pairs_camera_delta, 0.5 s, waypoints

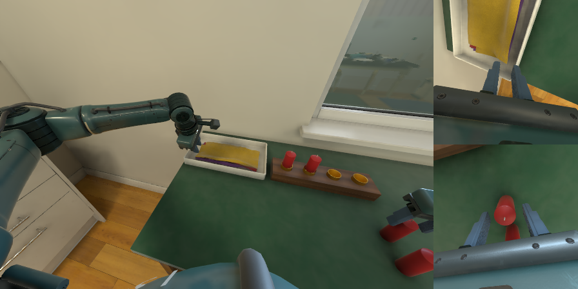R 484 199 390, 3 69 72, 96 17 -21, 57. L -74 8 587, 11 50 86, -25 85 -46, 21. Base. Camera 481, 0 -78 -62

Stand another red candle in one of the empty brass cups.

R: position x=+0 y=+13 z=+11 rotation rx=+0.1 ry=+0.0 rz=+0.1 grip=-3 | L: position x=+0 y=+0 z=+0 | base forward=+0 left=+0 turn_left=+0.0
